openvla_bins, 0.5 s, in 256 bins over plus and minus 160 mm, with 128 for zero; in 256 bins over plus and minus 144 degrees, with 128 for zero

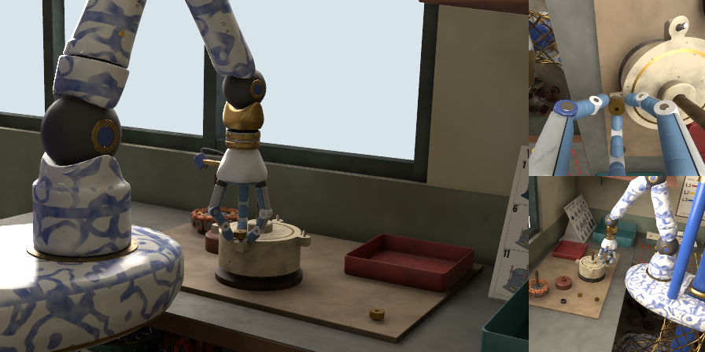R -41 97 1373, -3 98 18, 89 -6 46, 28, tips 0 -22 146, 19 11 147, -19 11 147. Base. Camera 473, 3 -98 -19

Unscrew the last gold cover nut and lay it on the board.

128 128 128 129 110 124 11 128 130 128 123 125 127 133 126 127 128 128 128
